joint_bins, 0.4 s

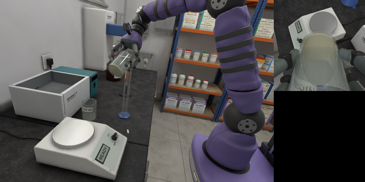R joints 12 20 -28 87 45 91 -26, 518 -111 289, 21 59 -78, 94 -34 0, 55, tips 19 -35 146, 18 36 146, -18 31 146, -18 -33 146. Torso joints 556. Camera 376 477 448, 10 -91 -41, -98 -16 11

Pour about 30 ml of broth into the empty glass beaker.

144 137 133 138 153 137 107 83 128 128 128 128 128 128 128 128 128 128 128 128 128
